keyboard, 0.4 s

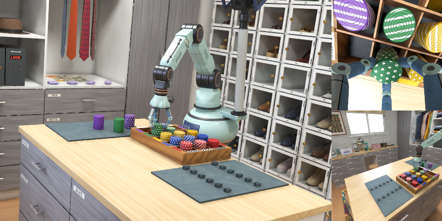R 11 501 2049, 0 100 1, 34 1 -94, 47, tips 0 -31 146, 27 16 146, -28 16 146. Base. Camera 601, 2 20 98, 100 -10 0

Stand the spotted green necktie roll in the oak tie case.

> f21 x13 thumb 0 -21 9 index 25 13 14 middle -26 16 15
